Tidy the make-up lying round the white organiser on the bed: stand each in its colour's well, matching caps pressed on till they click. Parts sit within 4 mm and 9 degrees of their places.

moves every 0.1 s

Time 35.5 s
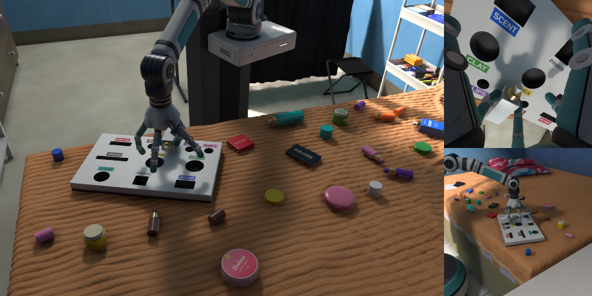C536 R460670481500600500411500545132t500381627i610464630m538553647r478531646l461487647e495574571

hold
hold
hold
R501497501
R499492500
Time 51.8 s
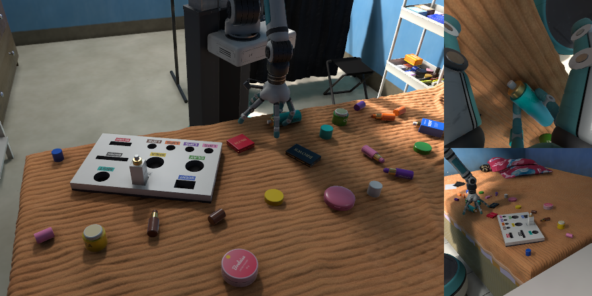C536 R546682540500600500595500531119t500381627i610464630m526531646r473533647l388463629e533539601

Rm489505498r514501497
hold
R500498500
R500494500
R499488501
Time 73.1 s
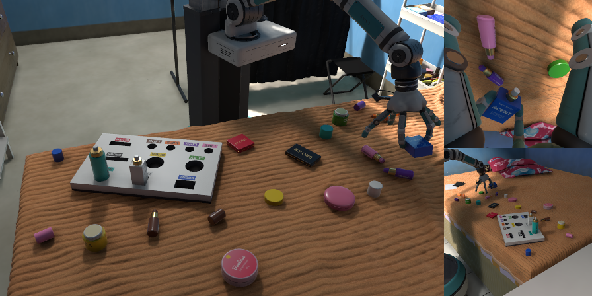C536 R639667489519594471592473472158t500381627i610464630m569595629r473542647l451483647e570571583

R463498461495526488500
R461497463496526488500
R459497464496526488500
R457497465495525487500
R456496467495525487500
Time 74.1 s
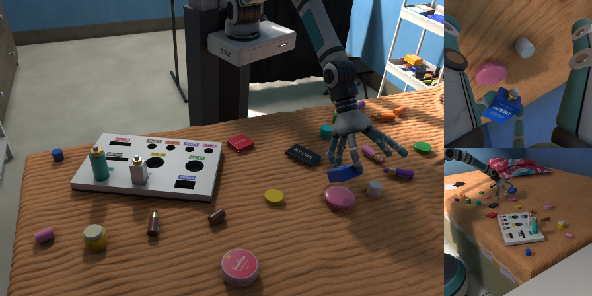C536 R591664452521575438510435425158t500381627i610464630m569595629r473542647l451483647e549566575

R449494479495523483500
R448493481495522483500
R447493483494521483500
R446493485494520482500
R445492487494520482500
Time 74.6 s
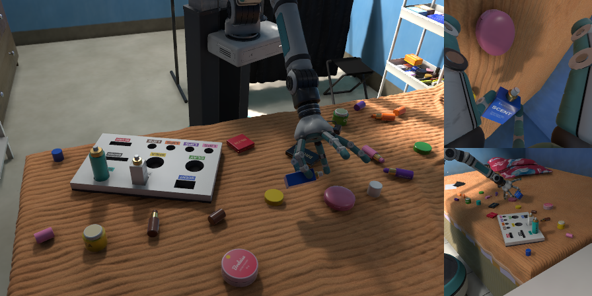C536 R563660442515562423457434438158t500381627i610464630m569595629r472542647l451483647e538564573

R444492490493519481500
R443492493493519480500
R444491495493519479500
R445491497492518479500
R445492501492517480500
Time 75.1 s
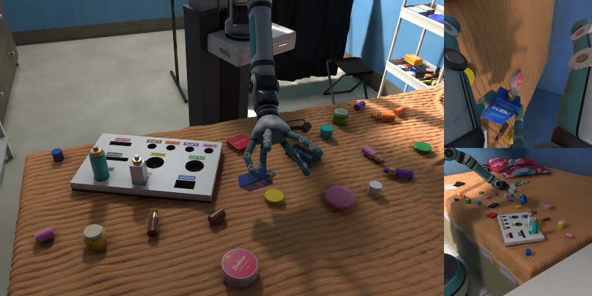C536 R532656438507546412418453469158t500381627i610464630m569595629r472542647l451483647e527563573

R445491504491516480500
R446490506491516479500
R446491509490515478500
R447491512489514478500
R447491514489513478500
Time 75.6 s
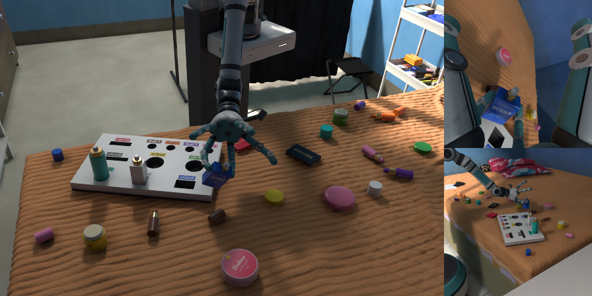C536 R505652442498530405401485498158t500381627i610464630m569595629r472542647l450483647e515562574

R448492517489512478500
R450494519488511479500
R456496519489510481500
R464499518490508484500
R476503514493505489500
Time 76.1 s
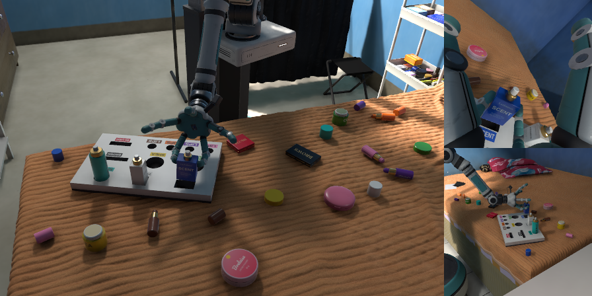C536 R478649452487512402405527516158t500381627i610464630m569595629r472542647l450483647e505563576

R487505509496503494500
R495503504
R499500502
hold
hold
hold
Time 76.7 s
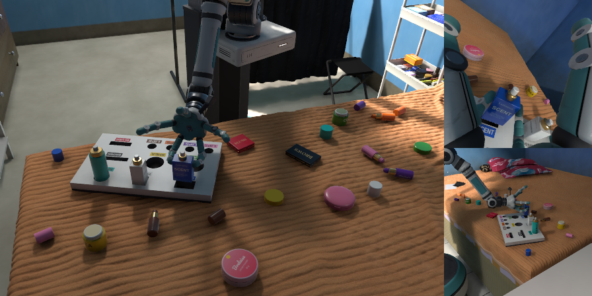C536 R475651453485510402406530517158t500381627i610464630m569595629r472542647l450483647e503564575

hold
R501498501
R502498502
hold
hold
hold
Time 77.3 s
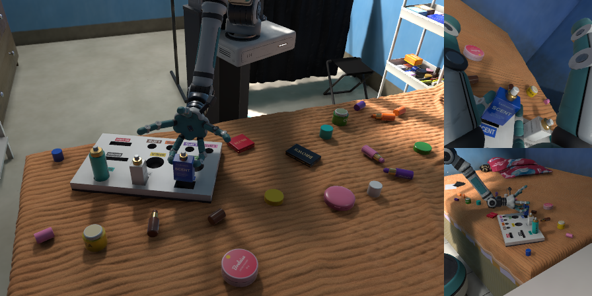C536 R476651453485510402406530517158t500381627i610464630m569595629r472542647l450483647e503564575

R502501498502499502500
R503504495504499504500
R503506495504499505500
R502506497503499504500
R501505499
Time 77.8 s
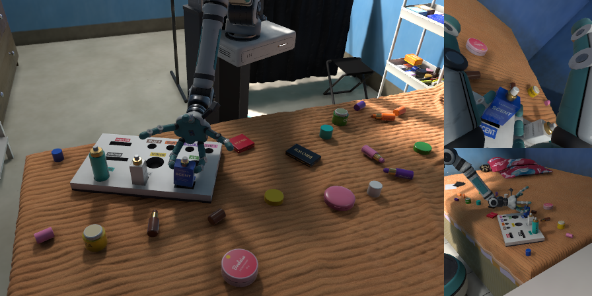C536 R477654451486515402404523517158t500381627i610464630m569595629r472542647l450483647e504565574

R501503501
R501501501
R501500500
R501499500499500500500
R501499501498500499500
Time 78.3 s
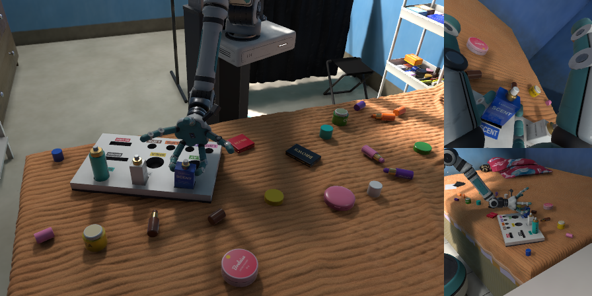C536 R478656451486515402404523517158t500381627i610464630m569595629r472542647l450483647e504567573

R499500504495500497500
R497502507492500496500
R496504509491500496500
R497503509492500496500
R498502507494500497500
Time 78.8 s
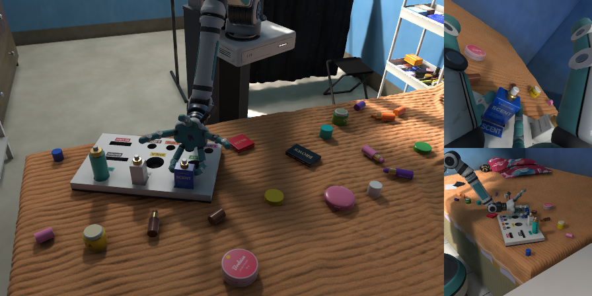C536 R476658454487503401406532513158t500381627i610464630m569595629r472542647l450483647e501571571

R498502504
R499504503498500500500
R499505502
R499506501
R500504501
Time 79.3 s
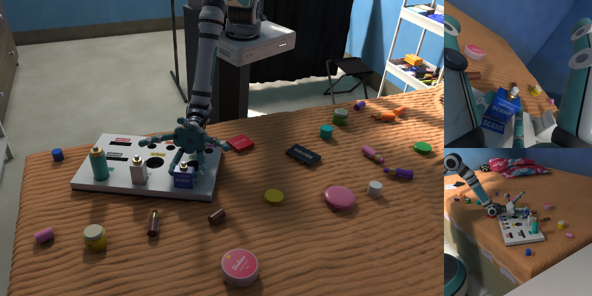C536 R475661454487500401406533513158t500381627i610464630m569595629r472542647l450483647e500574569

R500502502
hold
hold
hold
Rr489515500l482494499
hold
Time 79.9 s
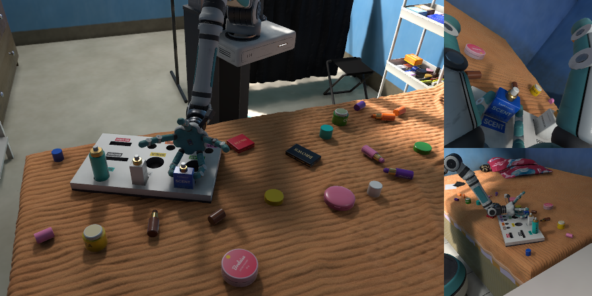C536 R475661455487500401406533513158t500381627i610464630m569595629r468546647l444482647e500575569

Rr489515500l482494499
Rr491512498l489496499
Rr497503499l499500500
Rr500498500l503502501
Rl505502501
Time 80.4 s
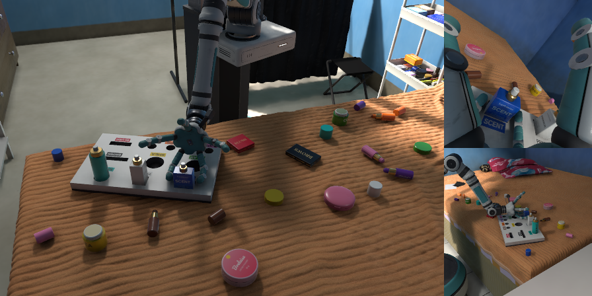C536 R475661455487500401406533513158t500381627i610464630m569595629r459557646l433478646e500575569

hold
Rr501498500
hold
Rr500499500
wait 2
R501496506
R502492512
R502487517
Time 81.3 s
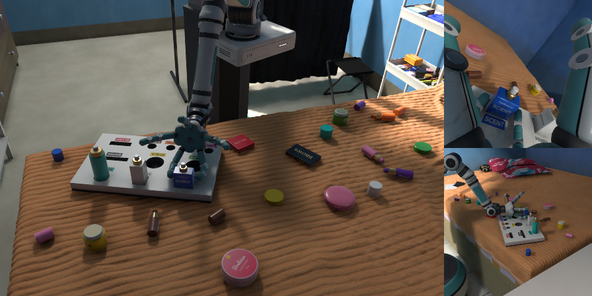C536 R476660457487500401406533513158t500381627i610464630m569595629r460555647l435479647e500573570

R502481519
R503472519502500499500
R504464516504500497500
R508464511508500494500
R514471506513500492500
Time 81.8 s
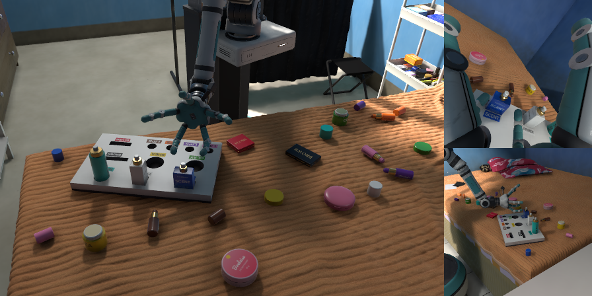C536 R478646465487508401408537515158t500381627i610464630m569595629r460555647l435479647e504556582

R519481500517501489500
R521492496519502488500
R523499493520504487500
R526503494521504487500
R529504496522505488500
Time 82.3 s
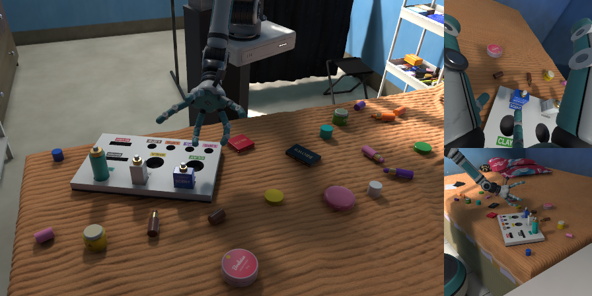C536 R490643463488544411419548534158t500381627i610464630m569595629r460555647l435479647e513546592

R530505498522506488500
R534506501522506488500
R536507504522506489500
R539506507522507490500
R541505510522507491500
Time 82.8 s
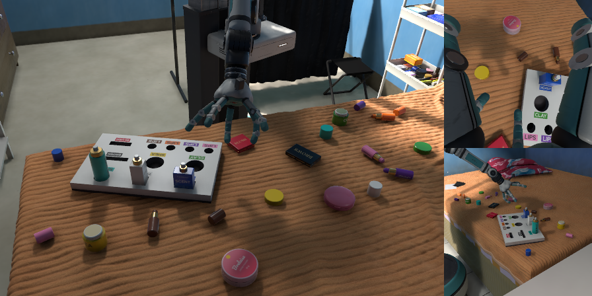C536 R509647464492578438436544563158t500381627i610464630m569595629r460555647l435479647e520546590

R543506513523507492500
R545506515523507492500
R546508517523506493500
R546511518523506495500
R545520518522506496500
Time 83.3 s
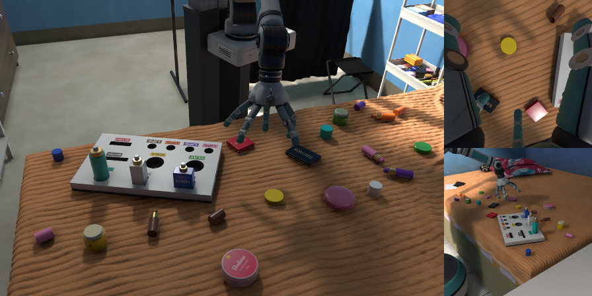C536 R534653473498597477450519584158t500381627i610464630m569595629r460555647l435479647e528553582

R541529515520505497500
R529535509514503499500
R517536503508502499500
R508527500504501499500
R502517499
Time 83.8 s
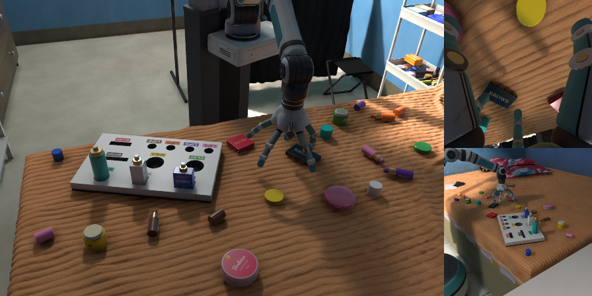C536 R549670478500600500456500590158t500381627i610464630m569595629r460555647l435479647e535567570

R500507500
hold
hold
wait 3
R499499500
hold
